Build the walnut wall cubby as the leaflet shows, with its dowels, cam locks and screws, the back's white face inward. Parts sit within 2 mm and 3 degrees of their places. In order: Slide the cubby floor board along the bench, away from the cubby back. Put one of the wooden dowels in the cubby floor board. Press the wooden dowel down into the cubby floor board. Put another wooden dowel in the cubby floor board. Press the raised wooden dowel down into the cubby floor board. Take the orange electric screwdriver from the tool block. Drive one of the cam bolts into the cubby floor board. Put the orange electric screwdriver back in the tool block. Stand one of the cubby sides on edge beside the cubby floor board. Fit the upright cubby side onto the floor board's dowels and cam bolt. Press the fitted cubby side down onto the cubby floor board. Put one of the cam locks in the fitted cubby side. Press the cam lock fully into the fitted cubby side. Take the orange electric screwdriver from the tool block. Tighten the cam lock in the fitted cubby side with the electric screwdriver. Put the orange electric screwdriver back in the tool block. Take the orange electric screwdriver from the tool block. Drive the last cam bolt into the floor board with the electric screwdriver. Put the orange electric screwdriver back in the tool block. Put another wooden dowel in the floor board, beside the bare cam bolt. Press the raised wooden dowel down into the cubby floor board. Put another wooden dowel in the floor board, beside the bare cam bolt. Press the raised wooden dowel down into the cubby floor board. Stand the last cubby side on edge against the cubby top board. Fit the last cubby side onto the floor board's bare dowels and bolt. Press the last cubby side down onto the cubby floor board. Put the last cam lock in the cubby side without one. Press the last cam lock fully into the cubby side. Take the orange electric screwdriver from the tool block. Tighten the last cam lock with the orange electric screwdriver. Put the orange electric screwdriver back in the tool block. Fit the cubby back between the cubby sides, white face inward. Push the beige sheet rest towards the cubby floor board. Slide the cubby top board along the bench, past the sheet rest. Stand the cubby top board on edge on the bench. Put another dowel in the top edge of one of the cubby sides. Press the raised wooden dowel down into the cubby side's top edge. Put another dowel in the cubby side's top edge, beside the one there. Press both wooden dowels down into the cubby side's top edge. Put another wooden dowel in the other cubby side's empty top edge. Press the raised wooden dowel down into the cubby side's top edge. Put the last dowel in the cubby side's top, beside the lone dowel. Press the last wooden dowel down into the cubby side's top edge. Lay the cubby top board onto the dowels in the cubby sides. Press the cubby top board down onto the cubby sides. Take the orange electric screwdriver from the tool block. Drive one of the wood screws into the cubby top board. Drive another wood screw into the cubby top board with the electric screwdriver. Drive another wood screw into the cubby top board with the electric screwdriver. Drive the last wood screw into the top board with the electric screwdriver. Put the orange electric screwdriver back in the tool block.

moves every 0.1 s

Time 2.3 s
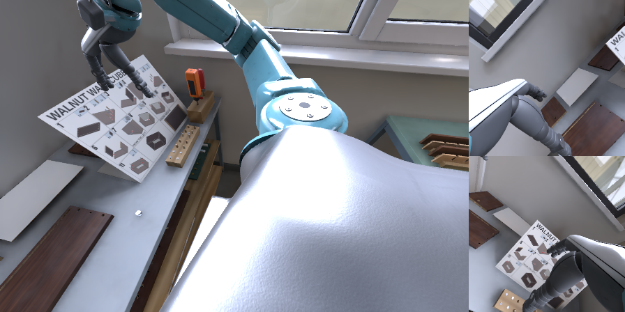C551 R442546339500600500406500534096t515488623i521606624m504606625e519536363 L388543265500600500594500466096t515512623i521394624m504394625e410519187 E430551

E628490
E647488
E662487
E671486
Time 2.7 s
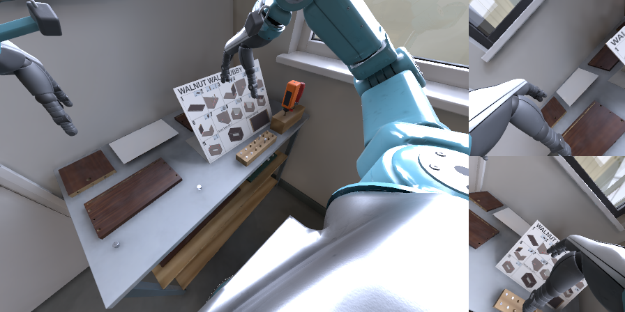C549 R514547353500600500442500581096t515488623i521606624m504606625e590537329 L426544322500600500558500419096t515512623i521394624m504394625e401520245 E465548

E675486
E673486
E665487
E653488
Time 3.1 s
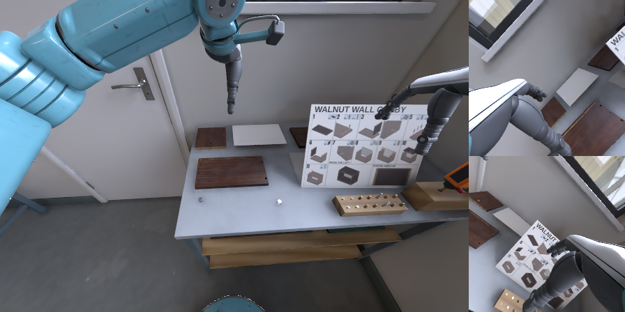C546 R586548318500600500504500600096t515488623i521606624m504606625e631538252 L498545348500600500496500400096t515512623i521394624m504394625e431521303 E503545

E635489
E613491
E588493
E560495
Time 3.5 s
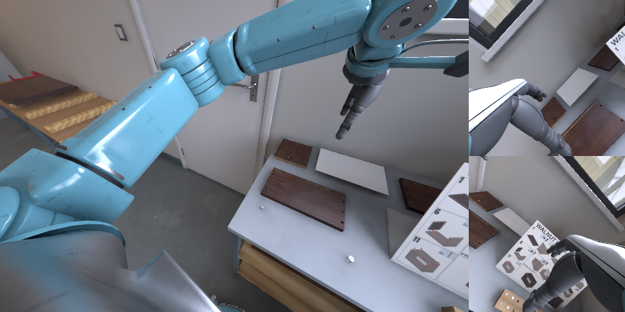C543 R621549251500600500562500579096t515488623i521606624m504606625e619539171 L567546326500600500438500421096t515512623i521394624m504394625e486522330 E539543

hold
hold
hold
hold
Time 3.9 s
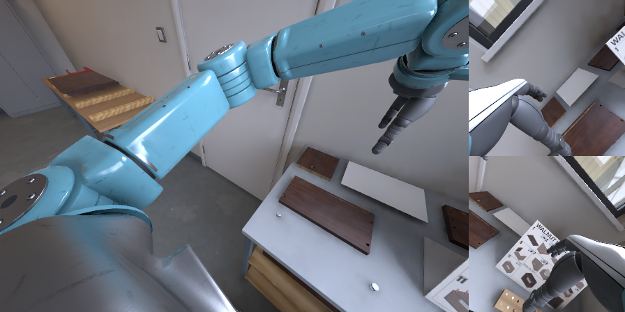C542 R623550237500600500570500571096t515488623i521606624m504606625e612539158 L578546318500600500430500429096t515512623i521394624m504394625e497522330 E545542

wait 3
E494500
E474500
E442500
E409500
